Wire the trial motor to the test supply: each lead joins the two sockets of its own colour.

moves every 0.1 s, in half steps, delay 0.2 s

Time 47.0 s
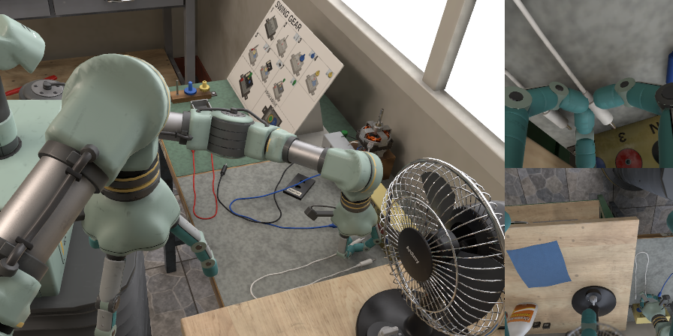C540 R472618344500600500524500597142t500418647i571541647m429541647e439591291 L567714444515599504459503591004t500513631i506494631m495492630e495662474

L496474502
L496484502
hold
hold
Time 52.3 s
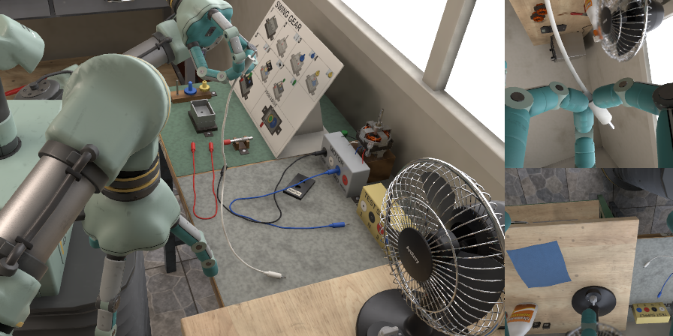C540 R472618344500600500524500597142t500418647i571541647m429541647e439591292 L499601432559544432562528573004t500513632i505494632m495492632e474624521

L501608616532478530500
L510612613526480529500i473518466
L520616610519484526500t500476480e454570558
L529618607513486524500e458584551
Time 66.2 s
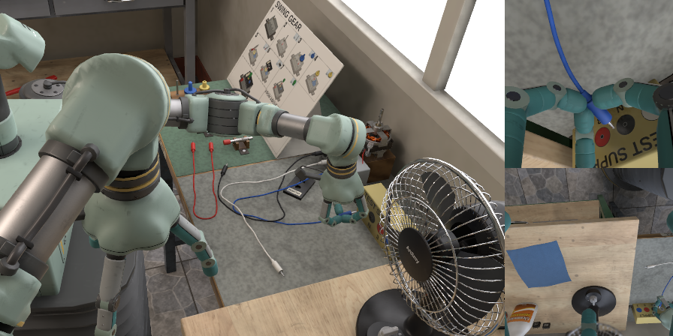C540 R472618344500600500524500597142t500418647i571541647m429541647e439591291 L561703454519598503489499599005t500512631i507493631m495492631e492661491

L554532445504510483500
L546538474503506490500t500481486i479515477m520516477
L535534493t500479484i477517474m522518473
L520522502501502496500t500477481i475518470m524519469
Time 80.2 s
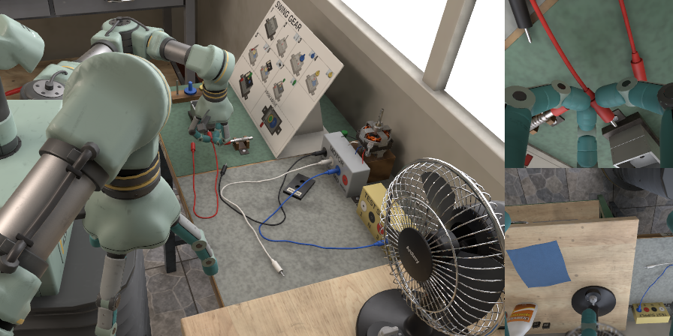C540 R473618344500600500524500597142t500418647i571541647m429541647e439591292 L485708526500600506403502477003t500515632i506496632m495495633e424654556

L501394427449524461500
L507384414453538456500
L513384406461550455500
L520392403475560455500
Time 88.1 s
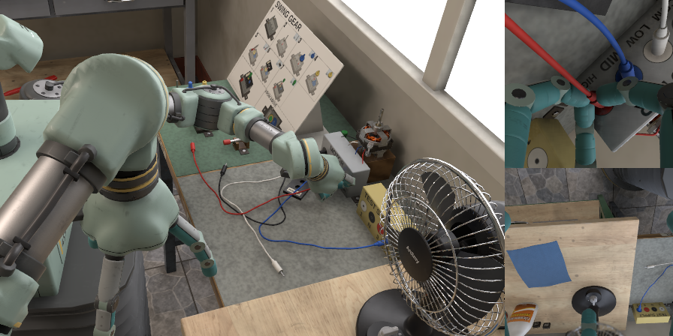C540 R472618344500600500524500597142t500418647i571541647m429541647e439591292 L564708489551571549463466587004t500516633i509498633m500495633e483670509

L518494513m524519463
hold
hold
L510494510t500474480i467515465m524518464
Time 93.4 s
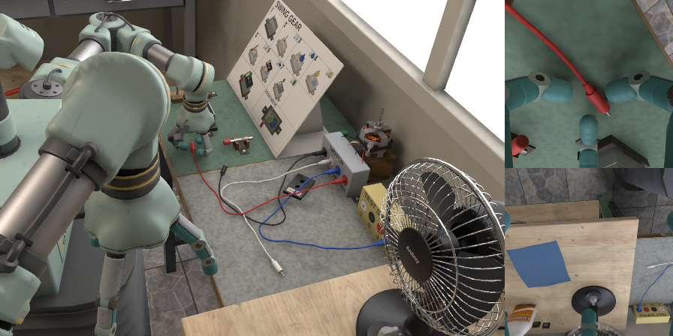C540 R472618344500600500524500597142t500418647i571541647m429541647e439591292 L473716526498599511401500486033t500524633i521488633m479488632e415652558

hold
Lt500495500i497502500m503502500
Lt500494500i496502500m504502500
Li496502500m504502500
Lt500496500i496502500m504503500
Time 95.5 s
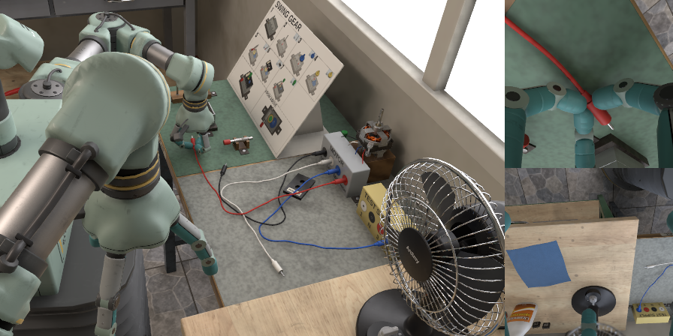C540 R472618344500600500524500597142t500418647i571541647m429541647e439591292 L473714526499599511401500486005t500512631i506493630m495492631e415651558

hold
hold
hold
hold
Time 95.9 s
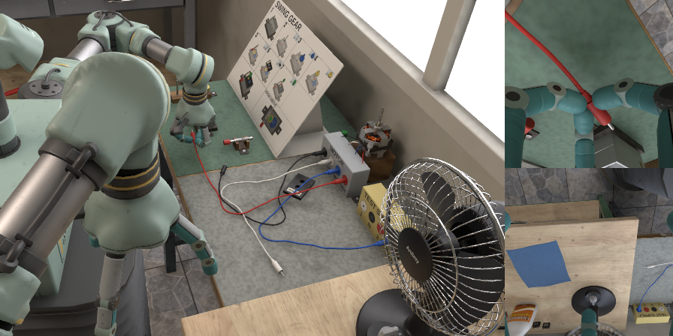C540 R472618344500600500524500597142t500418647i571541647m429541647e439591292 L473710526499599511401500486005t500512631i506493630m495492631e415650558

L501490496492496497500
L501478491486494492500
L504458481472488485500
L506438470460484477500
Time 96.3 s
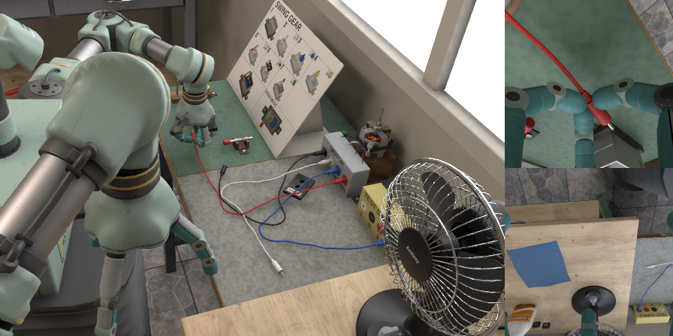C540 R472618344500600500524500597142t500418647i571541647m429541647e439591292 L473709526499599510401500486005t500512631i506493630m495492631e415650558

L514414453448484470500
L522394442440490464500
L532380427442506461500
L539372417451522458500t500483488i482513481m517516480
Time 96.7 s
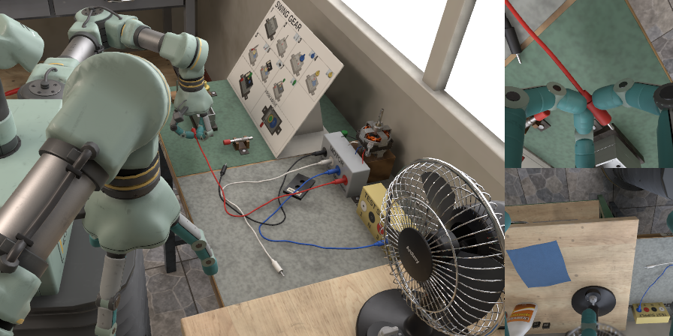C540 R472618344500600500524500597142t500418647i571541647m429541647e439591292 L475701521509599491403507478005t500512631i506493630m495492631e407648559

L545374409471538455500t500481486i480515478m519517476
L549378407488552452500t500479483i478516474m521518472
L549388410505560452500t500478482i477516472m522518470
L550396413515564452500t500480484i478516475m521518473
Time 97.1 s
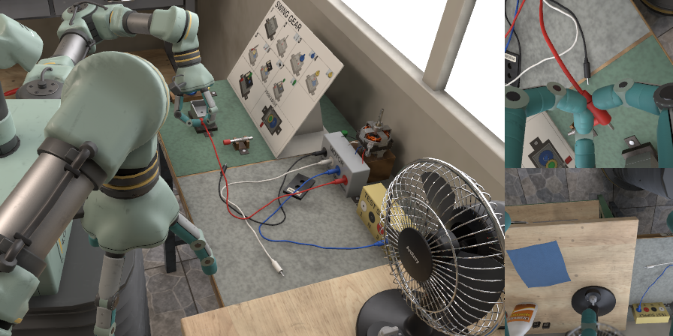C540 R472618344500600500524500597142t500418647i571541647m429541647e439591292 L481681508528588462404523481005t500512631i506493630m495492631e403646559

L550408416524566453500t500483487i481514480m517516478
L554418418529564452500t500485489i483513483m515515481
L558432419534564453500e619474471
L565446419538562453500t500484489e616474468
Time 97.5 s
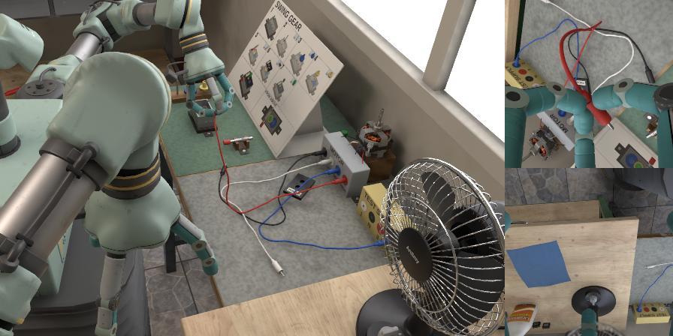C540 R472618344500600500524500597142t500418647i571541647m429541647e439591292 L490664494537582455413548515005t500512631i506493630m495492631e417644558

L572464419542560454500
L580482422547560455500t500483488i482513481m517516479
L587500422551558456500t500481486i480514478m519517476
L595516425555556458500t500479483i478516474m521518472
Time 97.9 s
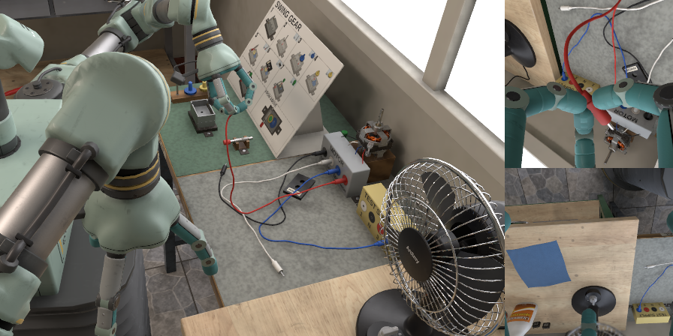C540 R472618344500600500524500597142t500418647i571541647m429541647e439591292 L501655481542580458440560554005t500512631i506493630m495492631e436640553

L602534425558554460500t500478482i477516472m522519470
L608550427561552462500
L613564428564550469500
L617576429562546475500
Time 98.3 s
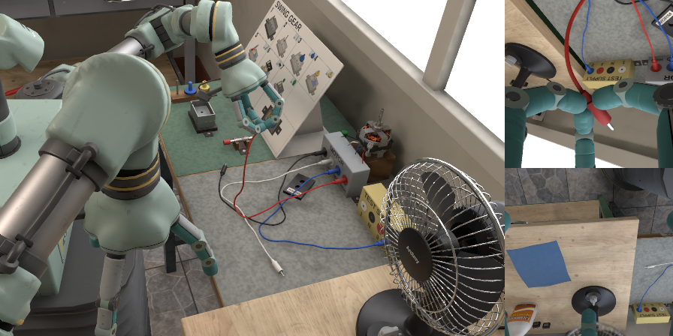C540 R472618344500600500524500597142t500418647i571541647m429541647e439591292 L517656469549581467476549584005t500512631i506493630m495492631e456640542

L618584434556536486500
L615594442547526496500
L607602453536512508500
L600610463526500519500
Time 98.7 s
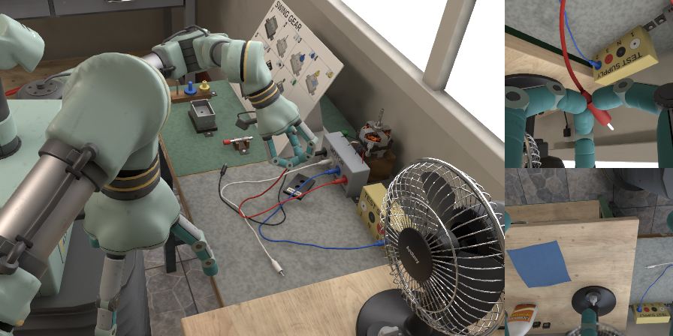C540 R472618344500600500524500597142t500418647i571541647m429541647e439591292 L536668457554582481507518598005t500512631i506493630m495492631e474645527

L593614473517488524500e560548388
L588612479511482525500e550552388
L574602489507482522500e540544403
L561588497506484516500e526542418
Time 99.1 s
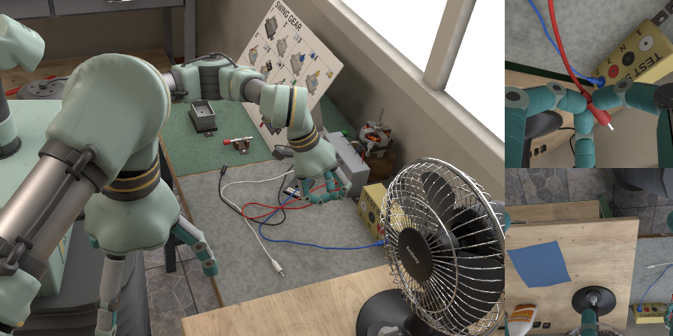C540 R472618344500600500524500597142t500418647i571541647m429541647e439591291 L553685450547588494511501599005t500512631i506493630m495492631e486652509

L550572506503488510500e516536440
L542562510e511532454
L535552513500496503500e507526463
L528544513t500481485i479514477m519518475
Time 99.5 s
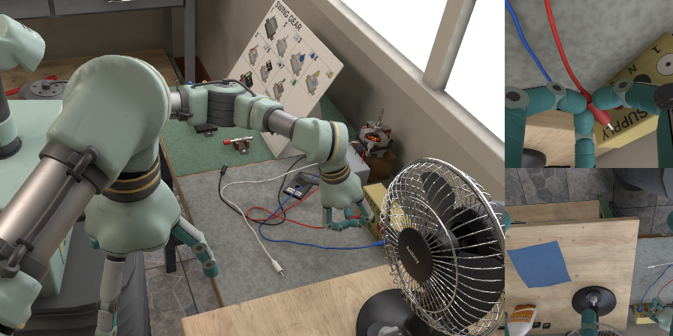C540 R473618344500600500524500597142t500418647i571541647m429541647e439591291 L565701449537593501502498600005t500512631i506493630m495491631e491659495

L519526508t500484489i483512483m516516481
hold
L500502503
hold
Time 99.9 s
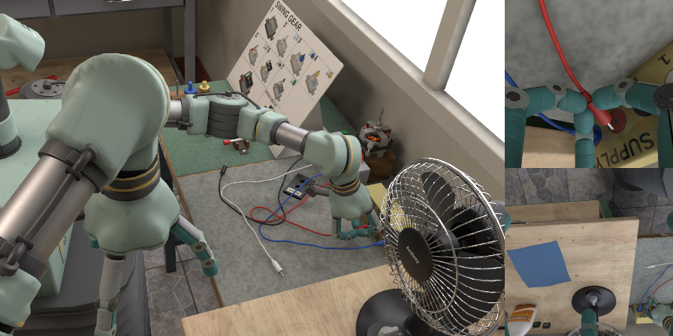C540 R472618344500600500524500597142t500418647i571541647m429541647e439591291 L570709450535594502500497600005t500512631i506493630m495492631e492662490

hold
hold
hold
L497496505
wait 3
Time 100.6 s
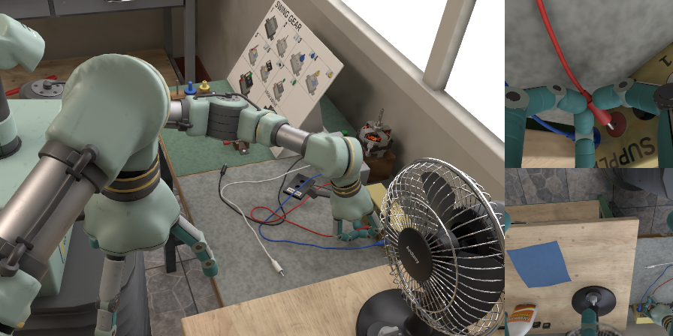C540 R472618344500600500524500597142t500418647i571541647m429541647e439591291 L571710450535593502500497600005t500512631i506493630m495492631e492663490

hold
L504504501
L513508502
L516510502
L513508502
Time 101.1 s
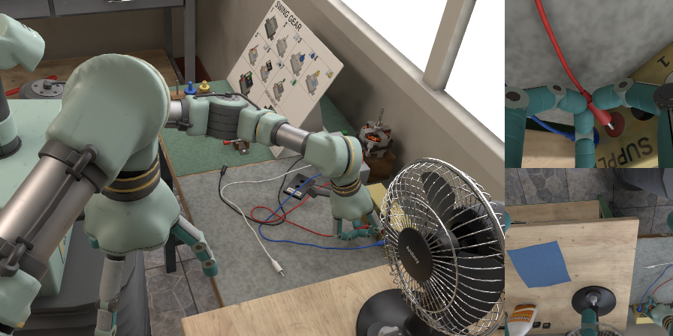C540 R472618344500600500524500597142t500418647i571541647m429541647e439591291 L571710451535593502500497600005t500512631i506493630m495492631e492663490

L508504503
L506502502
L504500501
L506498499
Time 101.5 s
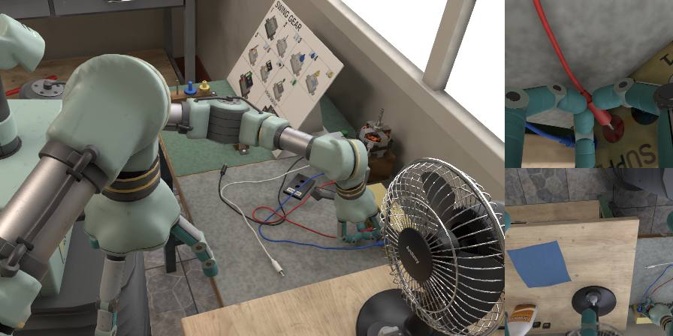C540 R473618344500600500524500597142t500418647i571541647m429541647e439591291 L573712451535594502500497600005t500512631i506493630m495492631e493663487

L504498501
L506498502
Lt500483487i482512482m517517478
Lt500481485i480514478m519518474
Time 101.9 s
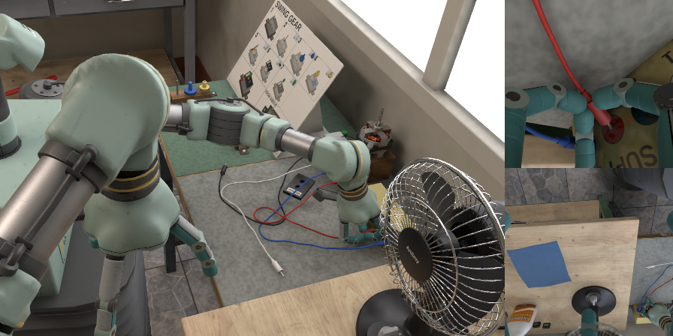C540 R472618344500600500524500597142t500418647i571541647m429541647e439591291 L575712451535594502500497600005t500512631i506493631m495492631e493663485

Lt500479483i477515475m521519471
Lt500478482i477516473m522519469
hold
hold
L503492502501492491500
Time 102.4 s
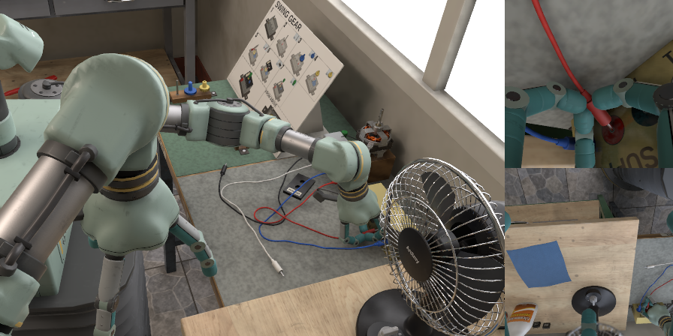C540 R472618344500600500524500597142t500418647i571541647m429541647e439591291 L575713451535593502500497600005t500512631i507493630m495492631e493663485

L504490501502486484500
L504486498503478478500
L504480498503476475500
L503476495503474475500
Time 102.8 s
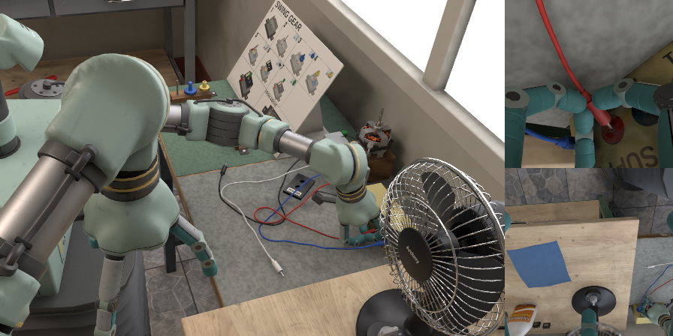C540 R472618344500600500524500597142t500418647i571541647m429541647e439591291 L575713451540592505496497600005t500512631i507493631m495492631e493664486

L503474495506474475500t500477482i475517471m523519470
L505474496506474475500
L507472497509476474500t500476480i474518469
L510472500507480476500
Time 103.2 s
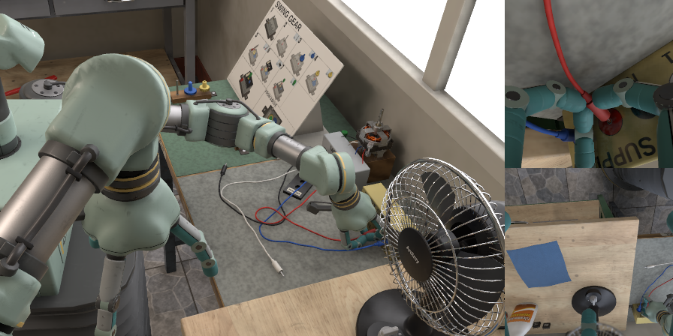C540 R472618344500600500524500597142t500418647i571541647m429541647e439591291 L575711449549586513482496598005t500512632i508493631m496492631e492665488

L512474504507484480500t500475479m522519468
L514480505505486486500
L514488508505488489500
L514492508504488491500
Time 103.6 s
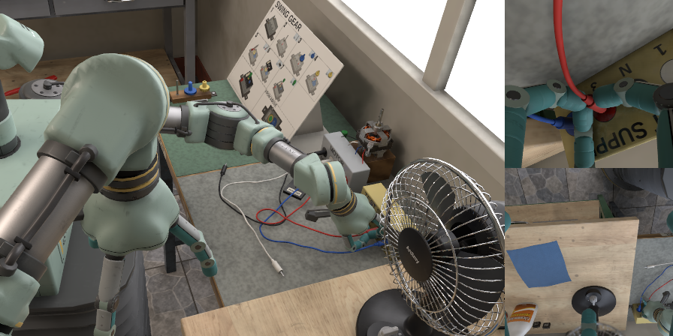C540 R472618344500600500524500597142t500418647i571541647m429541647e439591291 L576708449557579522470495595005t500513632i508494631m497492632e493665486

L515494510t500474478
L516494512502494494500
L518494513i472516469
L520494514
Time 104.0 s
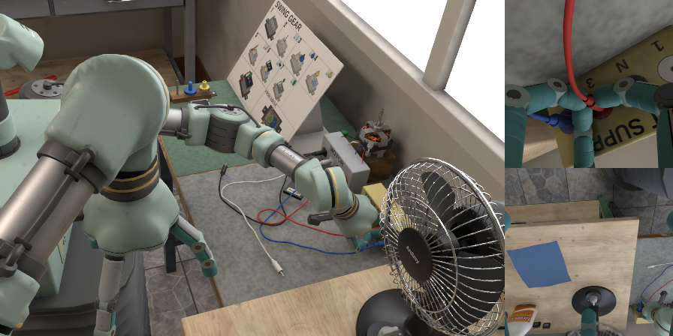C540 R472618344500600500524500597142t500418647i571541647m429541647e439591291 L578708450558577526465495593005t500513633i509495631m498492631e493666483

Lm521519469
hold
hold
hold
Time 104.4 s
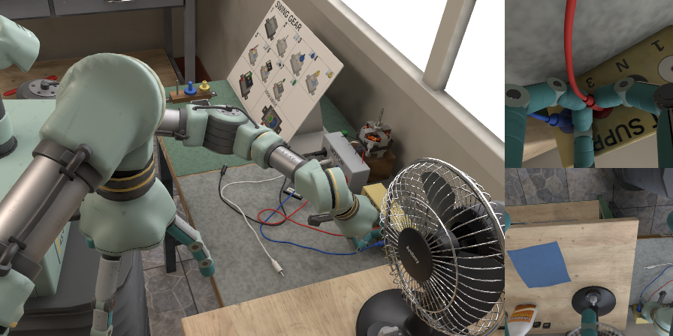C540 R472618344500600500524500597142t500418647i571541647m429541647e439591292 L578708450558577527464495593005t500513633i509495631m498492631e493666482

Li472516470
L514494512t500476481i474515474m520516473
L507494510502500497500t500486490i484508487m509509487
L503494510503500495500t500499498i499500499m494500499
L500494507502500494500t500503500i505497502m488497502
L495496507503500492500t500504500i506496503
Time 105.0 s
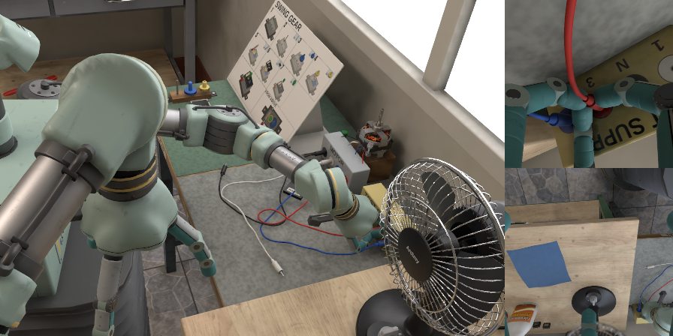C540 R472618344500600500524500597142t500418647i571541647m429541647e440591292 L578708450559576527464495593005t500513633i509495631m499492631e493666482

L494496505503500492500i506497503m490498502
L489488502503500492500t500508500i510494501m483495503
L484476501i512494501m480495503
L480466498i511494500m480495503
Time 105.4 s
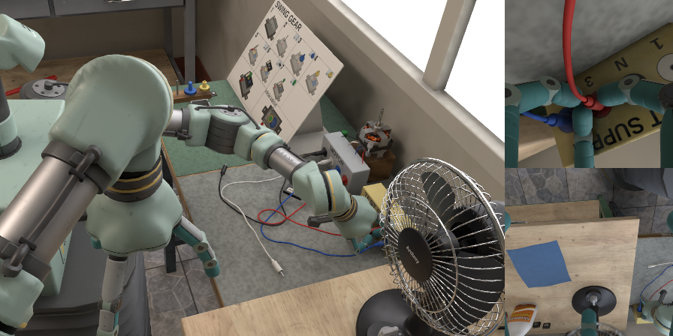C540 R473618344499600500524500597142t500418647i571541647m429541647e439591292 L578708450561574528464495593014t500517632i514492632m493490630e493667484

L475460497m482498503
L465452494i503498500m486500502
L446442496496496502500i497502500m498501501
L427438512490490503500i495503500m507502500e495468541
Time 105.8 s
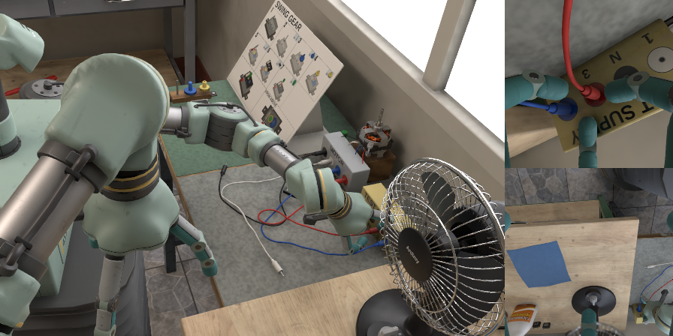C540 R472618344500600500524500597142t500418647i571541647m429541647e439591291 L576704449563572528464495593039t500524632i526486633m474486632e493666486

L410446537483482507500m510501499
L398464560476474510500m507501499
L393476578472470512500
L390484586471466514500i499500500
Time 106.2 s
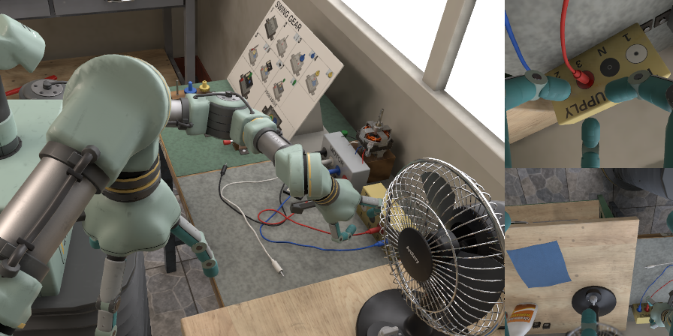C540 R473618344500600500524500597142t500418647i571541647m429541647e439591291 L566695450561574528460498592036t500524632i522487633m475487633e492661492

L389486590471464514500
L389488590471462516500
L389488590471462516500
L389490590473462517500
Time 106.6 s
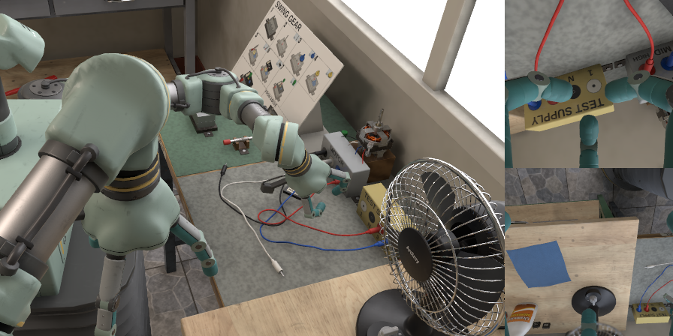C540 R472618344500600500524500597142t500418647i571541647m429541647e439591291 L548693463551582525445509583033t500524632i521488633m478487632e486656509

L389490590474462516500
L390490589476460517500
L390490589477460518500
L391496587479460519500
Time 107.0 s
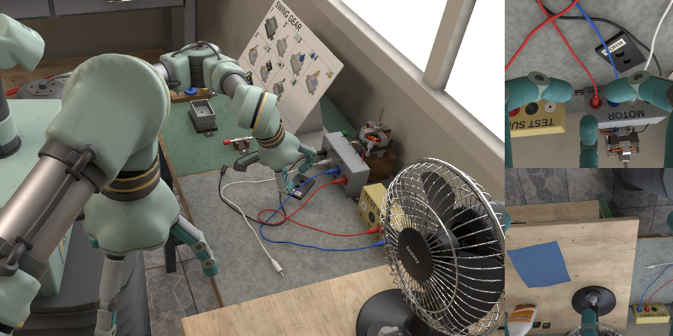C540 R472618344500600500524500597142t500418647i571541647m429541647e439591291 L531691477540589521428516568033t500524632i521488633m478487632e475650526

L394508584480460520500e412494572
L401526577482462522500
L411546567485466524500
L425560557487472525500
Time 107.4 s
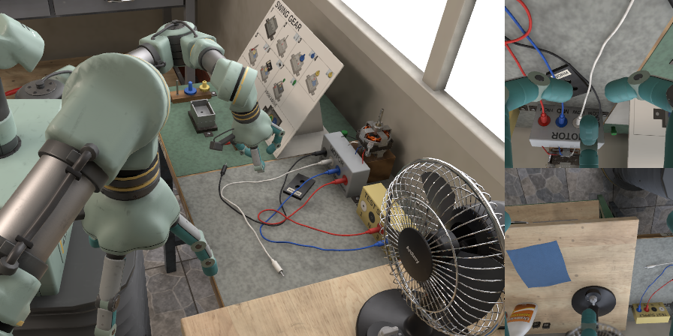C540 R472618344500600500524500597142t500418647i571541647m429541647e439591291 L513691491526595517414515548033t500524632i521488633m478487632e460645540

L438572546488476523500
L450568536490482520500
L463558525494486515500
L476538517497492510500
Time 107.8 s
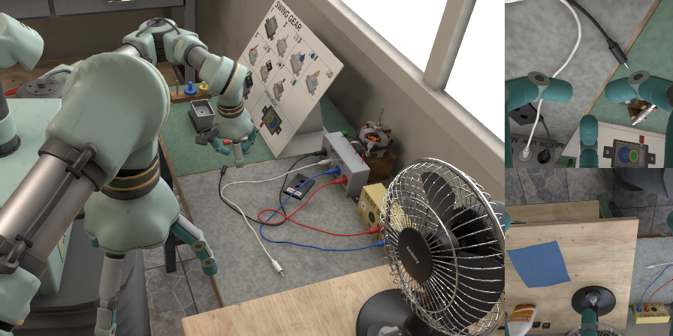C540 R472618344500600500524500597142t500418647i571541647m429541647e439591291 L500700501511599513405506531033t500524632i521488633m478487632e449649547

hold
hold
hold
hold
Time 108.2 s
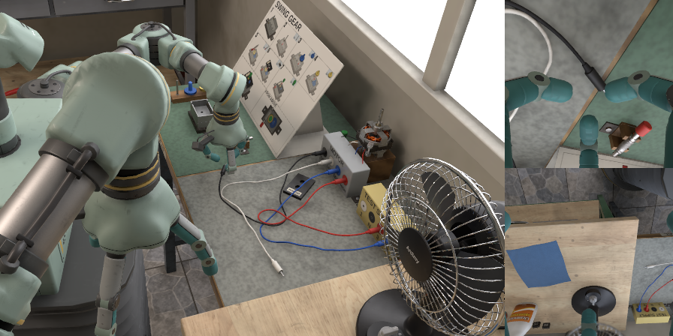C540 R472618344500600500524500597142t500418647i571541647m429541647e439591291 L495708504503599510403500525033t500524632i521488633m478487632e445652549

hold
hold
L500498497
hold
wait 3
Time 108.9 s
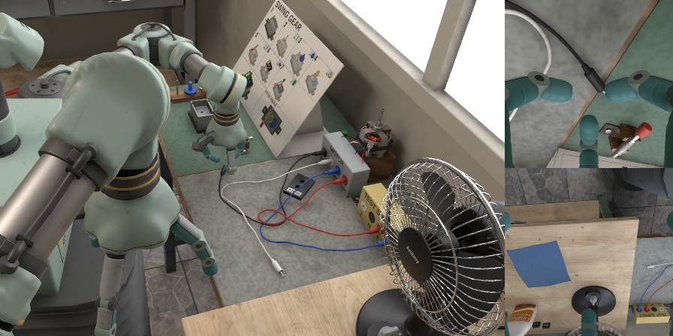C540 R472618344500600500524500597142t500418647i571541647m429541647e439591291 L495708504503599510403500525033t500524632i521488633m478487632e445652549

L497510498500496500500
L495524497500492500500
L495538497
L496542499500494500500
L497534500
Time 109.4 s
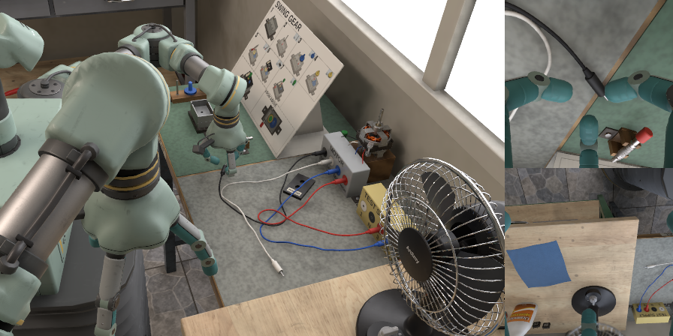C540 R472618344500600500524500597142t500418647i571541647m429541647e439591291 L494711504502599511403500523033t500524632i521488633m478487632e445653549

L497524500
L498512499
hold
hold
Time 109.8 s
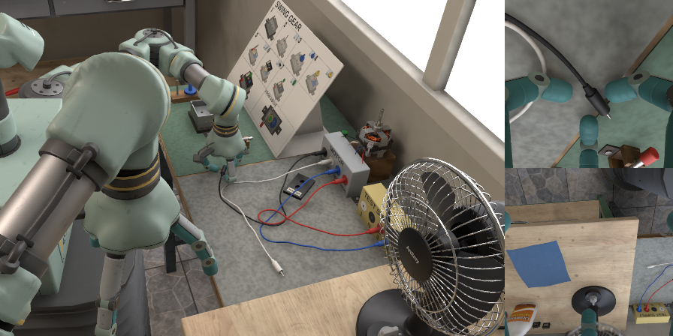C540 R472618344500600500524500597142t500418647i571541647m429541647e439591291 L494716504502599511402500521033t500524632i521488633m478487632e445656549

Lt500497500i497502500m503502500
Lt500496500i496502500m504502500
Lt500496500i496502500m504502500
Lt500496500i496502500m504502500
Lt500497500i496503500m504502500
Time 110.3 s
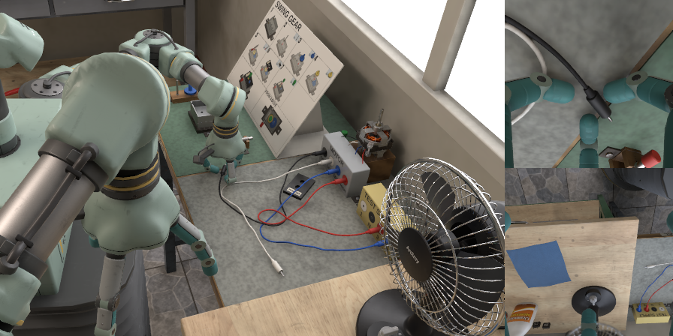C540 R472618344500600500524500597142t500418647i571541647m429541647e439591291 L494717504502599510402500521030t500523632i520489632m479488632e445657549

Lt500497500i496503500m504502500
Lt500497500i496503500m504503500
Lt500496500i496502500m504503500
Lt500496500i496502500m504503500
